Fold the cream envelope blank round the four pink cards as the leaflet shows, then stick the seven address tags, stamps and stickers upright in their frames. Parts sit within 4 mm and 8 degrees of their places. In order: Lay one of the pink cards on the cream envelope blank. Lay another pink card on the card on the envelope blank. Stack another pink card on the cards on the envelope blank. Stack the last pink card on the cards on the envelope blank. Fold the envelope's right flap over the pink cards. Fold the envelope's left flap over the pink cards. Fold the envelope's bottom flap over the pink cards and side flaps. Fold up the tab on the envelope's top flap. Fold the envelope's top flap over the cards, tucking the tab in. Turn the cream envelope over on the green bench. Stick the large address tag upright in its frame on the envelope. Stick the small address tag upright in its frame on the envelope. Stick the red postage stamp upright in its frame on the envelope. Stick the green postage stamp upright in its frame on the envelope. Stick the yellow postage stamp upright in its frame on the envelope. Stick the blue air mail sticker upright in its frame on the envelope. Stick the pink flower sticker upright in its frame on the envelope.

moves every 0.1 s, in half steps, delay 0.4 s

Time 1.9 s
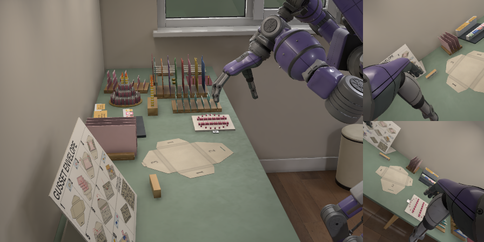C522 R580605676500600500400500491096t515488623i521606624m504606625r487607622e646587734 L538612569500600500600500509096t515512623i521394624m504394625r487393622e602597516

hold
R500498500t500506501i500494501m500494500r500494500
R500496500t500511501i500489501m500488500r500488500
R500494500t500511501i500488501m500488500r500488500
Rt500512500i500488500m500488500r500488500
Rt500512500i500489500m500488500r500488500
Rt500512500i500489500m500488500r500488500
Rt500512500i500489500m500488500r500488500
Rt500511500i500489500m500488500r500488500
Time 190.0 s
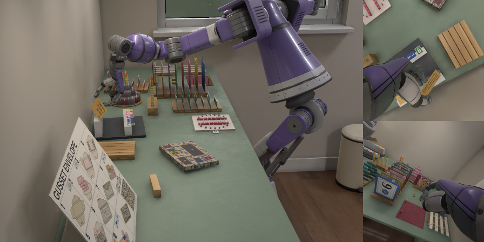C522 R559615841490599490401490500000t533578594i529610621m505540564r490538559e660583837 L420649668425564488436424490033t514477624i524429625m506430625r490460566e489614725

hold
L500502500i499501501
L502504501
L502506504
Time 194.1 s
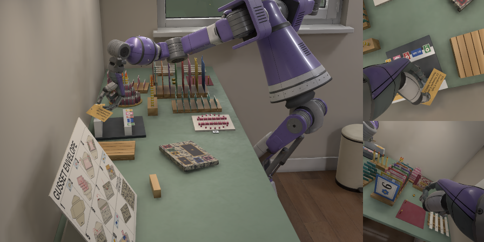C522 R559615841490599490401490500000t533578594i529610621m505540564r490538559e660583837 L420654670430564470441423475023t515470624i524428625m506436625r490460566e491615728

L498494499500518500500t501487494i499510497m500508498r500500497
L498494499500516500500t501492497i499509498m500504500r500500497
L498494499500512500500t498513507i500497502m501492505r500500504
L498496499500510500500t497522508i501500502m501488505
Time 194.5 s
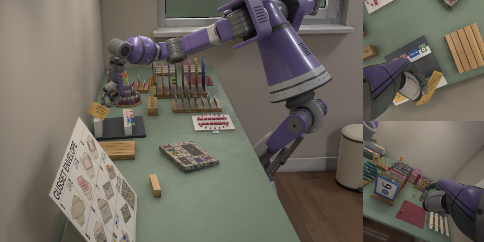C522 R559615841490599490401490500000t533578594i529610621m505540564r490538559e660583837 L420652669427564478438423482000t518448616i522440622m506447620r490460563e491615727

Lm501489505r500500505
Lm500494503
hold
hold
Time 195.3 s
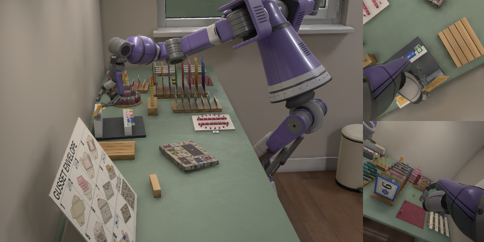C522 R559615841490599490401490500000t533578594i529610621m505540564r490538559e660583837 L419651669424564489436423490013t515467624i524440625m506439625r490460566e490615725

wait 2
Li499500500
hold
L502500501
L502504501499502502500i500500499
L504508501500506503500
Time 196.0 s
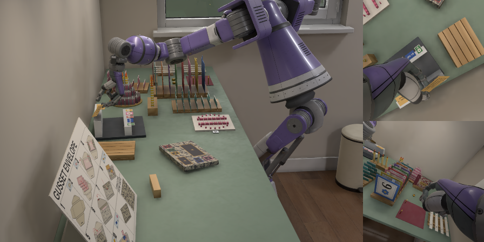C522 R559615841490599490401490500000t533578594i529610621m505540564r490538559e660583837 L419651669424564489436423490013t515467624i524439626m506439625r490460566e490615725

L506512499500508503500
L507514498499508504500i501499500
L507516501499512504500
L508514499499516504500
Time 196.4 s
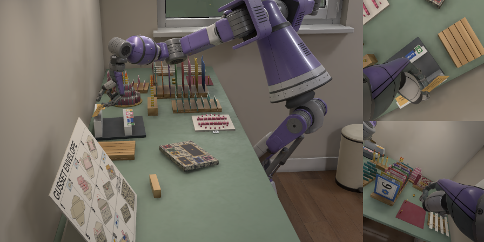C522 R559615841490599490401490500000t533578594i529610621m505540564r490538559e660583837 L420651669424564489437423491013t515467624i523440626m506439625r490460566e490615725

L508514499500520503500
L508516499500522503500
L507514498499522504500
L506510499499518504500
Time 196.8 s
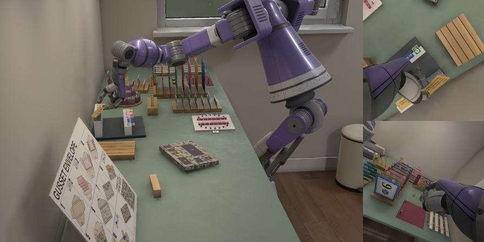C522 R559615841490599490401490500000t533578594i529610621m505540564r490538559e660583837 L421654669422562494438421495013t515467624i524439625m506439625r490460566e492618726

L503506500500512503500
hold
L500500500
Li499501500
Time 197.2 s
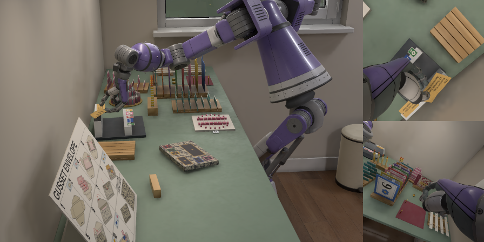C522 R559615841490599490401490500000t533578594i529610621m505540564r490538559e660583837 L422656670420560504440420503014t515467624i524439625m506439625r490460566e493621725

hold
Lt500506500i499494500m500494500
L500502500501502498500t500511500i500487500m500489500
L500504500500504497500t500511500i500484500m500488500
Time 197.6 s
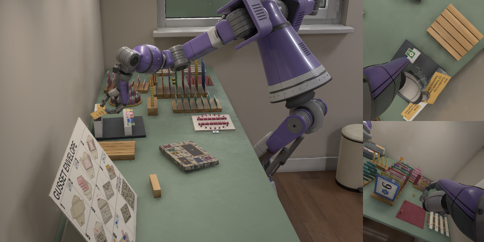C522 R559615841490599490401490500000t533578594i529610621m505540564r490538559e660583837 L423658670420559510442419508014t515467624i524439625m506439625r490460566e494622724

L497504500498506496500i500487500
L497504500498508496500i500492499m500497500
L497504500501508496500i500497500
L498504499501506496500t500501500i500503500
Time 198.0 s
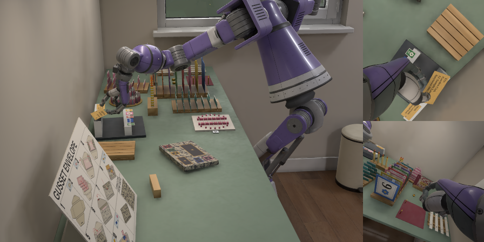C522 R559615841490599490401490500000t533578594i529610621m505540564r490538559e660583837 L423658670420559511442419508023t515472624i523434625m506434625r490460566e494622724

L497504500498506496500i500506501
L497504500498508496500
L497504500499508494500
L494506501499506492500i501504500
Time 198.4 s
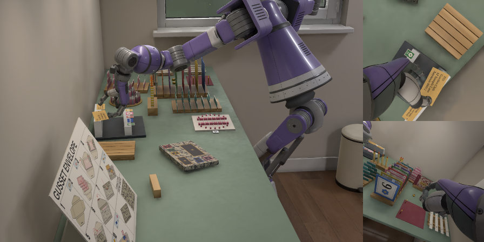C522 R559615841490599490401490500000t533578594i529610621m505540564r490538559e660583837 L422659670422561514440421511041t515479624i523421625m506427626r490460566e493622722

L494508501497504488500
L493508502495502484500
L493508502495500481500i500504499
L493510502495500481500
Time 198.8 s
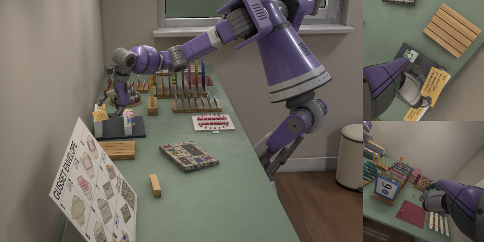C522 R559615841490599490401490500000t533578594i529610621m505540564r490538559e660583837 L422660670425564518438423515039t515479624i523424626m506427626r490460566e492622720

L493510502496500482500
L493510502495500484500
L493512502495500484500i500498501
L497510500497500485500
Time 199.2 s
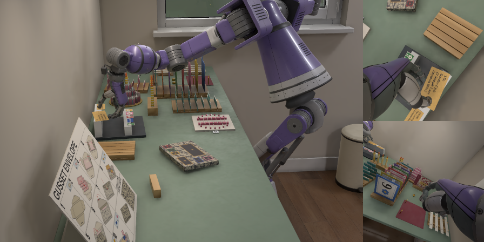C522 R559615841490599490401490500000t533578594i529610621m505540564r490538559e660583837 L422661671434573517429432518038t515480624i524427625m506427626r490460566e490621717

L497506500497500488500i500498500
L500504500498500493500
L499502502
hold
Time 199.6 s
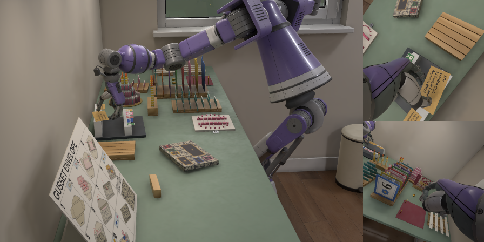C522 R559615841490599490401490500000t533578594i529610621m505540564r490538559e660583837 L421664671444581514421442520037t515480624i524429625m506427626r490460566e488618714

hold
hold
L501500498499494504500t500496500i500504500m500506499
L502500497500486510500t500490500i500510500m500511499
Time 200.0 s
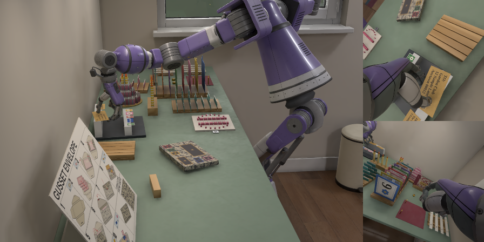C522 R559615841490599490401490500000t533578594i529610621m505540564r490538559e660583837 L421665671449585513418447521038t515480624i524427625m506427626r490460566e487617711

L506498495502478517500t501496500i499501500m500502499
L508498493504472521500t502483496i499507499m500507498r500500498
L509498492502468524500t500499500i500503500m500503500r500500501
L508498493502468524500t500499501m500503501r500500501
L507500498501472521500t499503502i500502501m500501502r500500501
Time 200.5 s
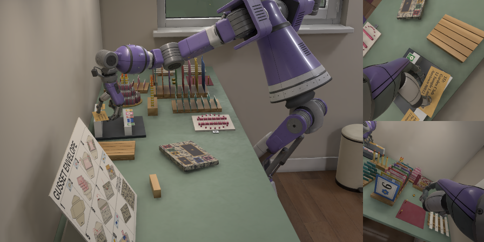C522 R559615841490599490401490500000t533578594i529610621m505540564r490538559e660583837 L421665670445583511419444517030t515476624i524431625m506432625r490460566e488618713

L506500502498476519500t501488496i499506498m500505498r500500498
L505502504496478518500t500499500i500501500m500501500r500500499
L503502505498478516500
L504502508498480516500r500500501
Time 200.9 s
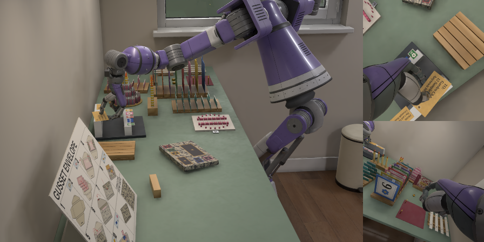C522 R559615841490599490401490500000t533578594i529610621m505540564r490538559e660583837 L422664668431572498428431499018t515469624i524436625m506437625r490460566e491621720

L504502508498480516500
L503502505497484513500
L502500504498488509500
hold
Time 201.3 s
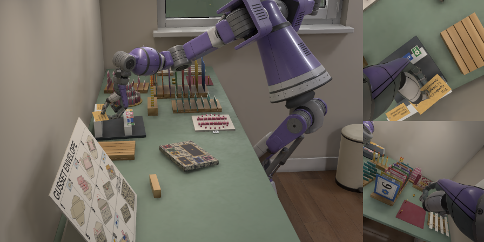C522 R559615841490599490401490500000t533578594i529610621m505540564r490538559e660583837 L423664669423563485438422489013t515466623i524438625m506439625r490460565e495623726

hold
hold
L500498500
L501496498
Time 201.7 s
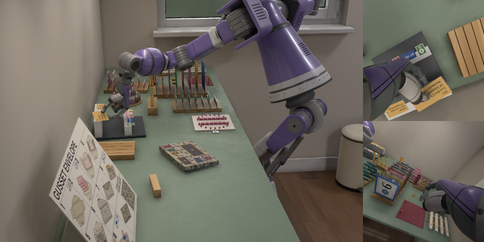C522 R559615841490599490401490500000t533578594i529610621m505540564r490538559e660583837 L423664669420555475448416483016t515469624i524437625m506438625r490460566e499624731

L501494498
L500494500
L500494500
L500494500
L500490500i500501500
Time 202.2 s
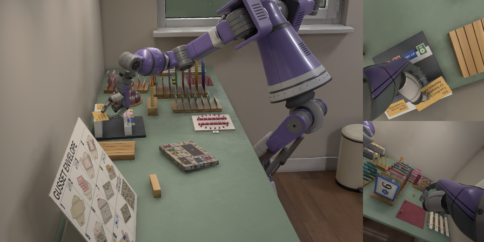C522 R559615841490599490401490500000t533578594i529610621m505540564r490538559e660583837 L423663669420555475448416483016t515469624i524437625m506438625r490460566e499624731

L498488499
L497486500m500503499
L496482499i499505499m500505498
L496480499m500507497
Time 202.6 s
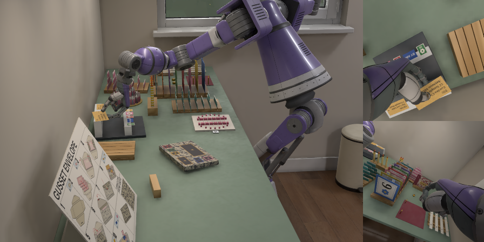C522 R559615841490599490401490500000t533578594i529610621m505540564r490538559e660583837 L423662669420555475448416483018t515469624i524436626m506436626r490460566e498624731

L494480498i499509498m499510496
L494488498m499510497
L496488499i499508498m499512496
Li499509497m499513495
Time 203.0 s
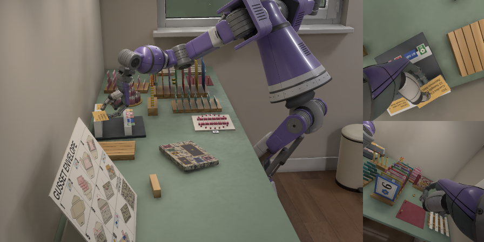C522 R559615841490599490401490500000t533578594i529610621m505540564r490538559e660583837 L423661669421555475448417483022t515469624i525432627m507431628r490460566e498623731

Li499510497m499514495
L501492498i499510497m499515494
Li499510497m500515494
Lm500515493
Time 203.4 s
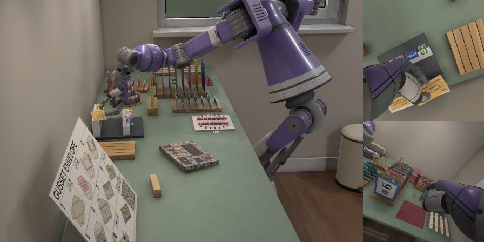C522 R558615841490599490401490500000t533578594i529610621m505540564r490538559e660583837 L422659669420555475448417483022t515469624i524434627m506431627r490460566e497622731

Li499509497m500515493
Lm499515493
Lm499515493
Lm499515492
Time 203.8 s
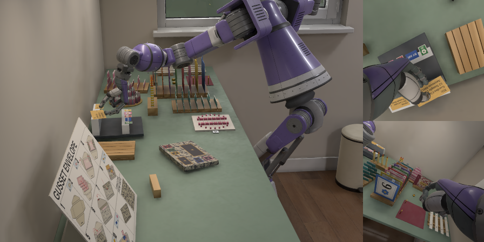C522 R558615841490599490401490500000t533578594i529610621m505540564r490538559e660583837 L422658669420555475448416483019t515469624i524437626m506434627r490460566e497621731

Lm499515492
L504496501m499515492
L504498501m499515492
L504500501i498506498m499515492
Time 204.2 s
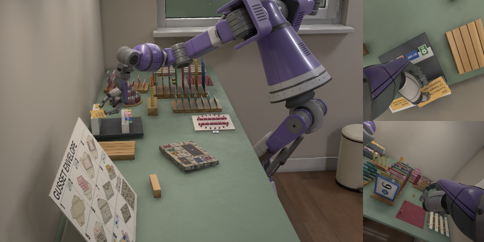C522 R558615841490599490401490500000t533578594i529610621m505540564r490538559e660583837 L422658669420555475448416483017t515469624i524438625m507436626r490460566e497621731

L503502502i498505498
L505504504i499504499
L505506504m499514492
L506506505i500502500
L505504504
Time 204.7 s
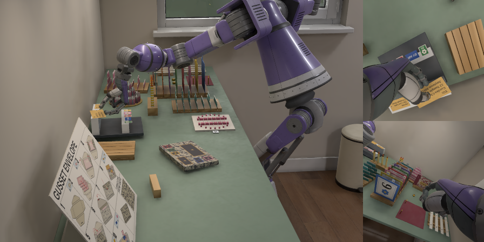C522 R558615841490599490401490500000t533578594i529610621m505540564r490538559e660583837 L422659669420555474448416483015t515469624i524440625m506437626r490460566e497622731

L505504504i500501500m499512493
L505504504i500500499
L506506502i500499500
L503508502i501497501
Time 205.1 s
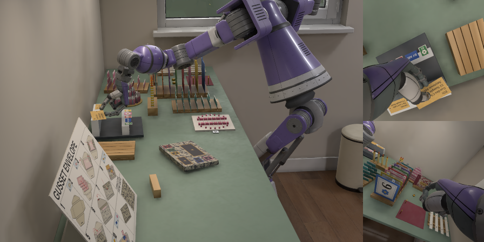C522 R558615841490599490401490500000t533578594i529610621m505540564r490538559e660583837 L422661669420555474448416483014t515469624i523441624m506439625r490460566e498623731

L503508502i501497501m500509494
L503508502i501497501m500506496
L502506501m500504497
L503506500m500502499
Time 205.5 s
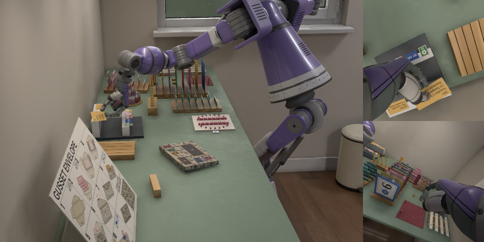C522 R559615841490599490401490500000t533578594i529610621m505540564r490538559e660583837 L423662669420554474448416483013t515469624i523442624m506441624r490460566e498623731

Lm500499501
Lm500497502
Lm500494503
Lm500493504
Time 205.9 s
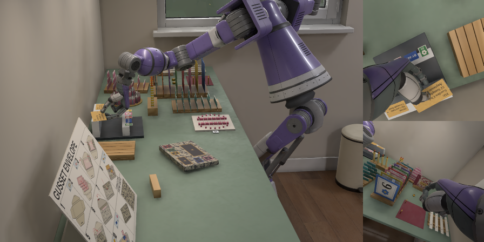C522 R559615841490599490401490500000t533578594i529610621m505540564r490538559e660583837 L423664669420555475448416483012t515469624i524438625m506446621r490460566e499624731

Lt500501500i500499500m500493503
L499500502t500506500i500493500m500490502
L498498503499502502500t500508500i500492500m500490501
L495498506
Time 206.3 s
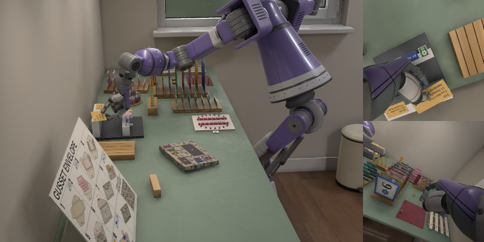C522 R559615841490599490401490500000t533578594i529610621m505540564r490538559e660583837 L423664669420555475448416483013t515469624i524438625m506444622r490460566e499624731

L494498508499502502500
L493496509
L494496508500502503500
L494496508500502503500
